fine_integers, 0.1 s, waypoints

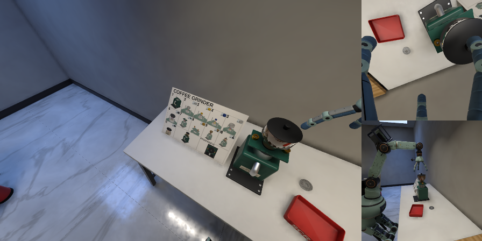R 471 97 1163, 0 -1 -100, 70 71 0, 142, tips 0 -82 147, 71 41 147, -71 41 147. Base. Head 45 50. Camera 30 266 1457, 46 46 -76, 70 -71 0
47068,9677,116253,11886,29032,-72,14210,0,-8184,14667,7075,4077,14673,-7075,4078,14673,0,0,0,7824,8642

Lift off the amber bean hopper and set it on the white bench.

47076,9590,116258,11888,29037,-66,14210,0,-8180,14669,7071,4074,14675,-7071,4075,14675,324,4321,0,7824,8642
